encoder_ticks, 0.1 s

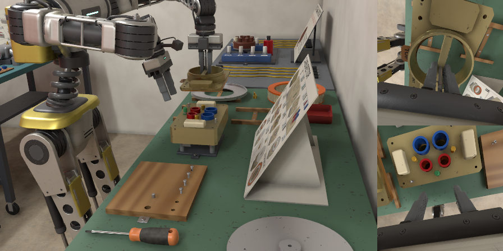R joints 85 13 -94 121 -114 94 -72, 332 11 164, 31 0 -95, 1 -100 0, 55. L joints 106 57 -111 115 -85 79 -34, 398 234 187, -1 -1 -100, 100 0 -1, 14. Torso joints 471. Base. Camera 693 -1164 529, -24 90 -36, 97 24 -4
3012,2190,973,3428,747,3116,1231,55,3249,2691,789,3354,1084,2951,1665,14,471,0,0,2048

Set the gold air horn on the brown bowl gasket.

3029,2159,931,3487,655,3158,1321,55,3237,2622,806,3331,1093,2946,1710,0,471,0,0,2048
